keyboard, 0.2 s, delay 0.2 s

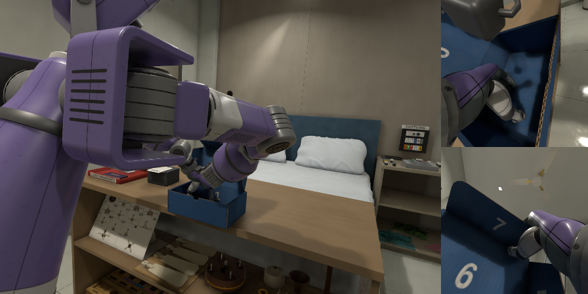R 75 156 981, 44 24 87, 11 -97 21, 13, tips 16 34 124, 21 62 125, 4 62 125, -13 62 121. L -64 369 909, -15 99 -4, -95 -16 -26, 60, tips 15 -9 124, 21 -85 126, 4 -84 126, -12 -85 122. Base. Camera 1192, 1 15 99, 100 -6 0

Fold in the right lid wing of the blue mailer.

R> z4 thumb -1 -4 0
